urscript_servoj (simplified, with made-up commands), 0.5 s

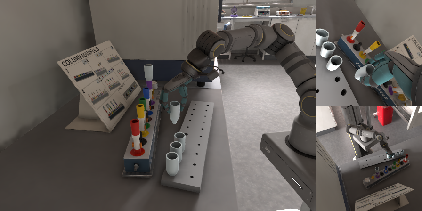R joints -101 -52 -78 105 -72 59 38, 520 -48 128, 0 0 -100, 100 -3 0, 26, tips 13 18 104, 20 56 106, 6 56 105. Torso joints 457. Base. Camera 614 532 431, -7 -89 -44, -99 10 -4
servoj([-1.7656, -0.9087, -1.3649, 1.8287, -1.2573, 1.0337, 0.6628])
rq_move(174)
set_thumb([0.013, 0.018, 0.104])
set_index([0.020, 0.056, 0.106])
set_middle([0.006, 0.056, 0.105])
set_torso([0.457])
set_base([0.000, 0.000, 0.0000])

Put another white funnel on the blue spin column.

servoj([-2.0580, -0.9846, -1.4124, 1.1176, -1.1342, 1.2924, 0.0792])
rq_move(221)
set_thumb([0.014, 0.030, 0.102])
set_index([0.019, 0.049, 0.104])
set_middle([0.005, 0.052, 0.103])
set_base([0.000, 0.000, -0.0004])
